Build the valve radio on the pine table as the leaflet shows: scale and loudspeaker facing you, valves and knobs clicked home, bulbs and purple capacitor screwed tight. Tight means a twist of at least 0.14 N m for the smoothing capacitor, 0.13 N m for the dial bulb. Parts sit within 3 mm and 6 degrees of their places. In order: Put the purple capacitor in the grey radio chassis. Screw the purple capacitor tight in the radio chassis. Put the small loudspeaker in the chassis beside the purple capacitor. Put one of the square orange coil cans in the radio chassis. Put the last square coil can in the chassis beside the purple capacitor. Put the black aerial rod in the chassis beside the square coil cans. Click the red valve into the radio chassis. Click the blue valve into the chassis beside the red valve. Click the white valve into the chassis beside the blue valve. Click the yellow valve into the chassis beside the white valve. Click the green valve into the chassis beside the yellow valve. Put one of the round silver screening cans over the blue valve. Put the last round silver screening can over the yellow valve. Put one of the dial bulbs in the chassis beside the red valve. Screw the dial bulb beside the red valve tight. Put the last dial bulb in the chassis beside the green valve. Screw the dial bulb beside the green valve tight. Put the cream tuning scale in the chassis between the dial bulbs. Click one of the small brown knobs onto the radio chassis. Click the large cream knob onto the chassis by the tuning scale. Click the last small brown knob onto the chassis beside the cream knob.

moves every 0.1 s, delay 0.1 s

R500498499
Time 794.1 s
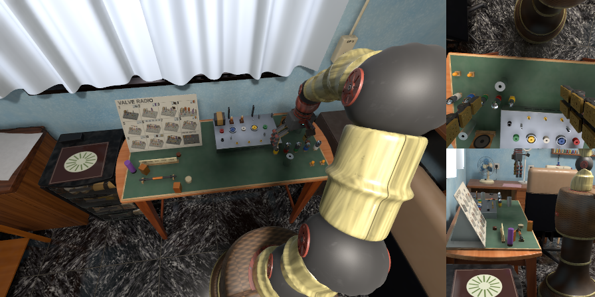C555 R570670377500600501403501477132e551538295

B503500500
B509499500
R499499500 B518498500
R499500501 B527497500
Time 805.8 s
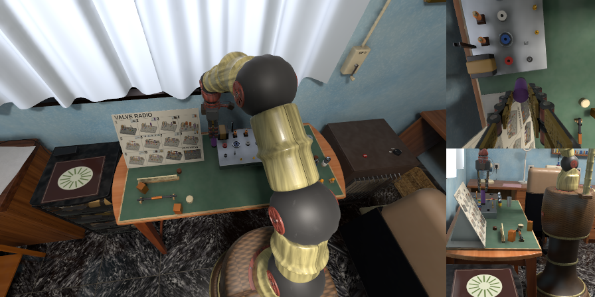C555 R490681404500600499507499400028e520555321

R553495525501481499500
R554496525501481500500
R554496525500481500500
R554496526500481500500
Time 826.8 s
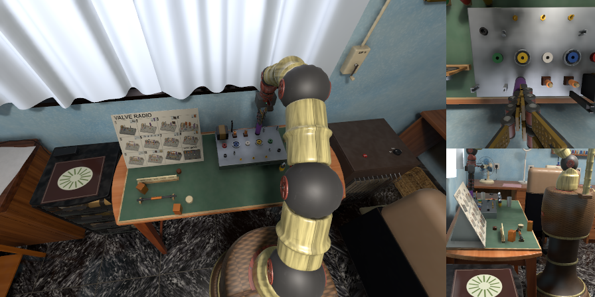C555 R549694434500600502400500494000e546572341

R500498498499557500500
R499498498500556501500
R499498499500556501500
R500498499500557501500
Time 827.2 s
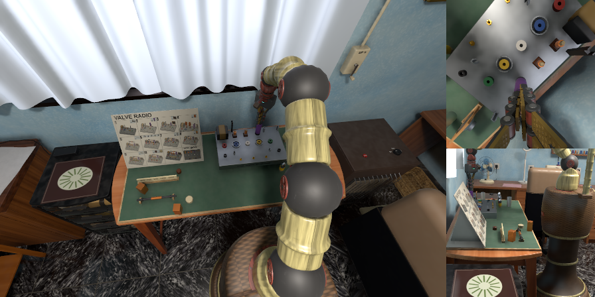C555 R549694434500600501427499568000e546573341

R500498499500557500500
R500498499500557500500
R499498498500557500500
R499498498500557501500
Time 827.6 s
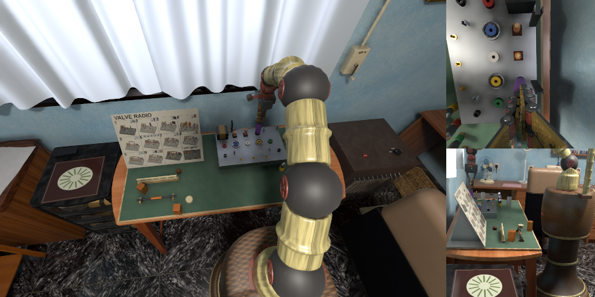C555 R549694434500600501498499600000e546573341

R499498499500556501500
R500498499500556500500
R500499499500545500500
R500498499500524500500
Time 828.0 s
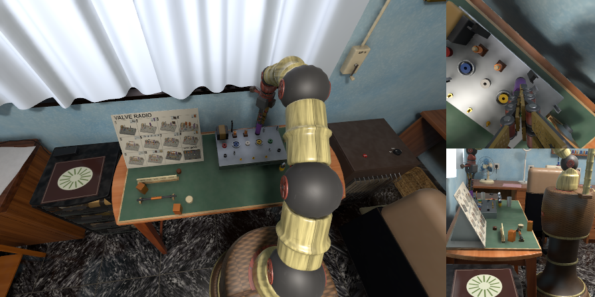C555 R549694434500600501571499571000e546573341

hold
hold
hold
hold
R499498498
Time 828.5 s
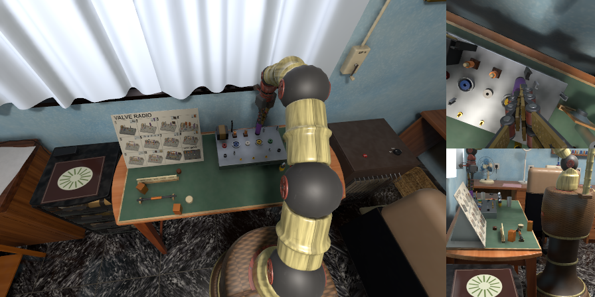C555 R549694434500600501584499554000e546573341

R499499498
hold
hold
hold
R499499499500500500537
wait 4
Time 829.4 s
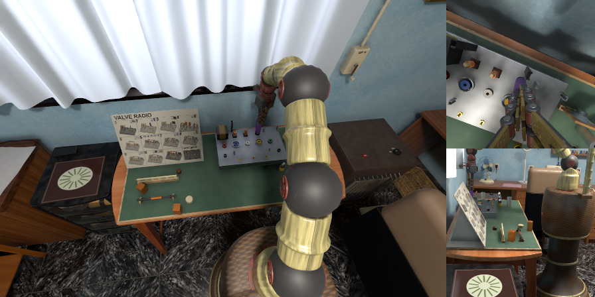C555 R549694434500600501584499554000e546573341

hold
hold
hold
R500500499500496500500
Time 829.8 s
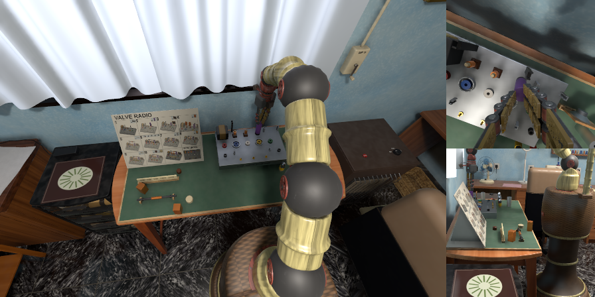C555 R549694434500600501584499554034e546573342

R500500498501478500500
R500500498501457500500
R500500498500446500500
R500500499500443499500
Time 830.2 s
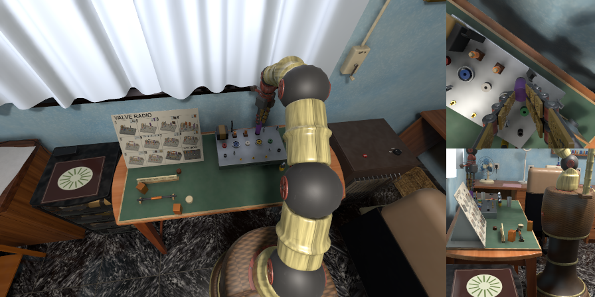C555 R549694434500600502565499576035e546572341

R500501499500442499500
R499500499500442500500
R499500498500443500500
R499500498500443500500
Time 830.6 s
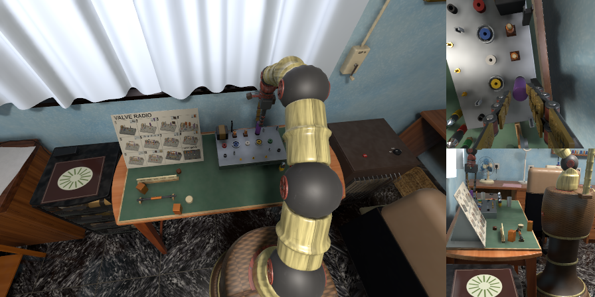C555 R549694434500600502489498599036e546573341

R499499497500443500500
R500498498500443500500
R500497499501443499500
R500498499501444499500
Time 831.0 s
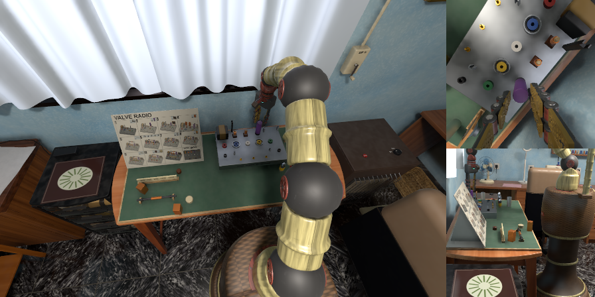C555 R549695433500600501421499561037e546573341

R500498499500444499500
R500499499500443500500
R500499499500443500500
R500498499500443500500
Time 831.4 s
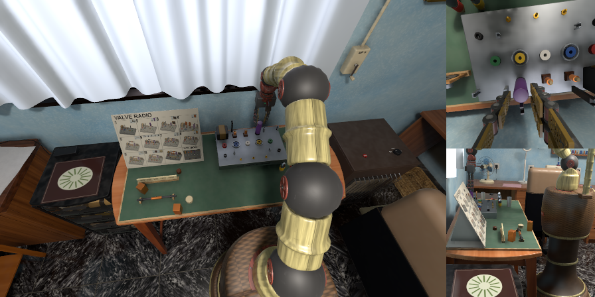C555 R549695434500600501401500485037e546573341

R499497498501444499500
R499498499501444499500
R499498498501443499500
R500499499500443500500
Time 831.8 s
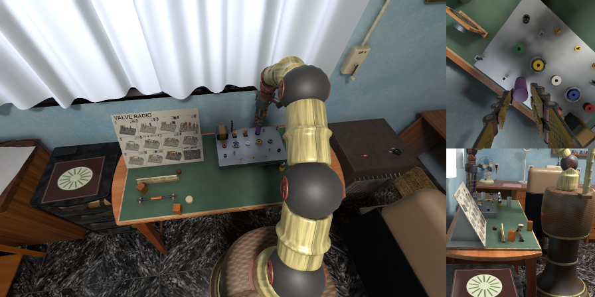C555 R549694433500600502442501418037e546573341

R500498499500443500500
R500498499500444499500
R500498499501444499500
R499498498501443500500
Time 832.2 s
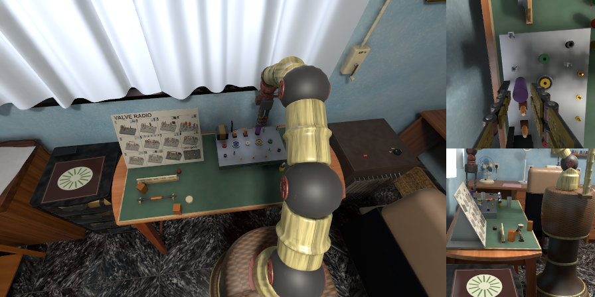C555 R549695433500600501519501402037e546573341

R500498498500443500500
R500498499500447499500
R500498499500466499500
R499498499500486500500
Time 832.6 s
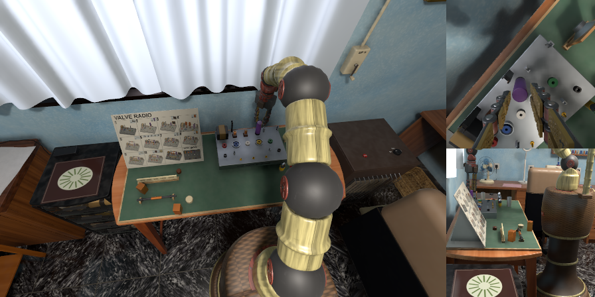C555 R549695434500600501583501445037e546573341

hold
R500498499500501500463
hold
hold
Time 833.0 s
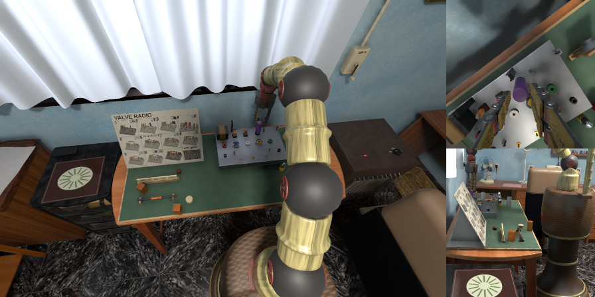C555 R549694434500600501589500455037e546573341

hold
hold
R499498498
hold
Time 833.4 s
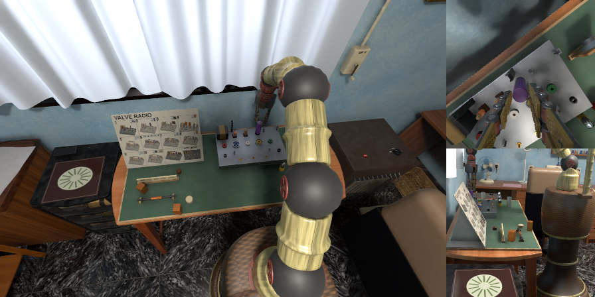C555 R549695434500600501589500455029e546573341

hold
hold
hold
R500498498500503500500
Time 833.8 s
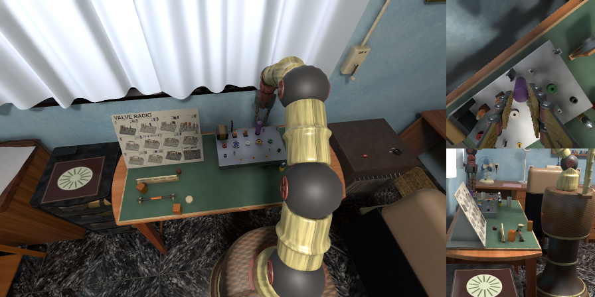C555 R549695433500600501589500455028e546573341

R500498498500522500500
R500498498500543501500
R500498498500554501500
R500498498500557501500
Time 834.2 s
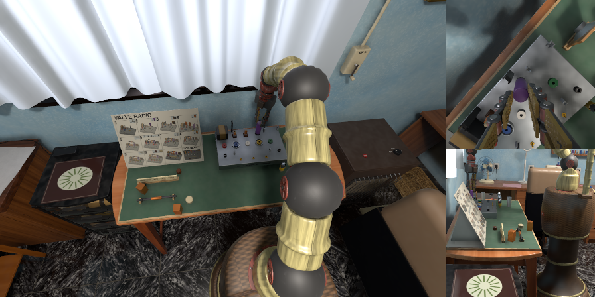C555 R549695433500600501572501431028e546573341

R500498498500557501500
R500498498500557501500
R500498498500557501500
R500498498500557500500
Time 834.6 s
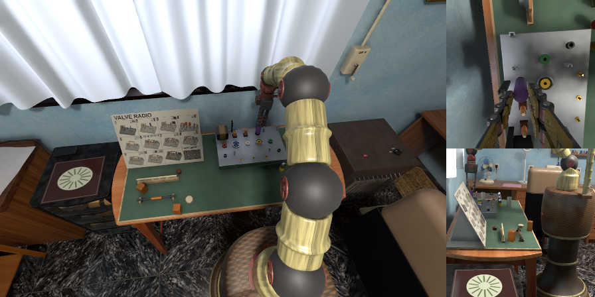C555 R549695433500600501500501400028e546573341

R500498498500557500500
R500498498500557501500
R500498498500557501500
R500498498500557501500
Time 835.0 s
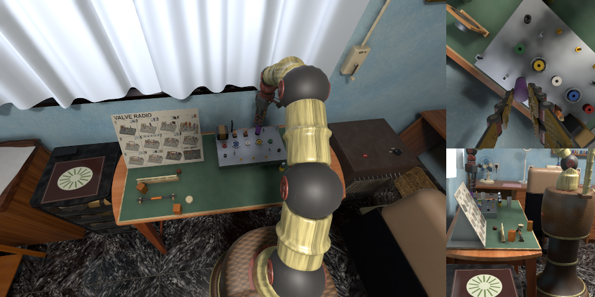C555 R549695433500600501428501430028e546573341

R500498498500557501500
R500498498500557501500
R500498498500557501500
R500498498500557501500
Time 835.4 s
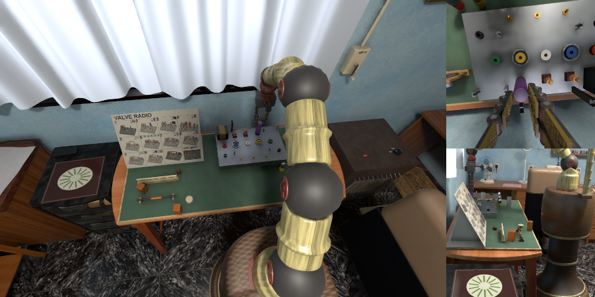C555 R549695433501600502400501504028e546573340

R500498498500557501500
R500498498500557501500
R500498498500557501500
R500498498501557501500
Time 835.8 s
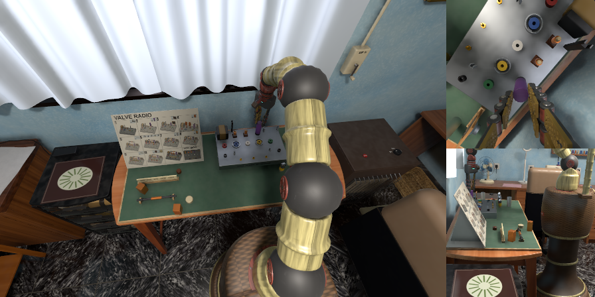C555 R549695433501600501434500575028e546573341

R500498498501557501500
R500498498501557501500
R500497498501557501500
R500497498501557501500
